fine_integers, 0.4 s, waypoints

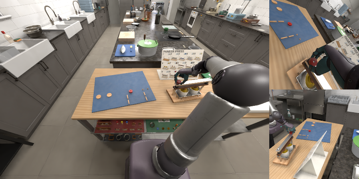R 527 -191 1038, -1 0 -100, 79 61 -1, 26, tips 16 26 124, 24 66 125, 6 68 125, -10 40 64, -22 39 57. Base. Head 0 48. Camera 20 152 1511, 67 0 -74, 0 -100 0
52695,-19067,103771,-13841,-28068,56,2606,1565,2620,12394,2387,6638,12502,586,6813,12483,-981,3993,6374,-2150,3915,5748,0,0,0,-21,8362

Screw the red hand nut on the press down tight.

52731,-19103,103793,-24395,-19755,136,1040,1828,6262,10893,2124,4745,11834,564,4873,11680,-977,3989,5948,-2010,4013,5477,4,-8,-1,-30,8360
